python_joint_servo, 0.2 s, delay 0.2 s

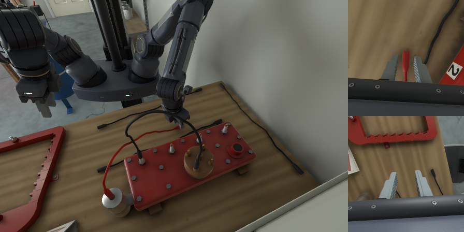R joints -13 39 29 67 -45 101 -52, 504 -94 269, 1 -26 -97, -100 -5 0, 34. L joints 26 34 27 105 -51 63 -23, 426 298 40, -12 17 -98, 81 59 0, 31. Torso joints 501. Base. Camera 884 230 628, -65 7 -76, 11 99 -1
right.servo_j([-0.234, 0.679, 0.505, 1.167, -0.783, 1.764, -0.911])
right.gripper.move(0.034)
left.servo_j([0.453, 0.590, 0.466, 1.829, -0.895, 1.106, -0.403])
left.gripper.move(0.031)
torso.move(0.501)
base.move(0.000, 0.000, 0.000)

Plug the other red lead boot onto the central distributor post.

left.servo_j([0.465, 0.602, 0.456, 1.842, -0.906, 1.066, -0.392])
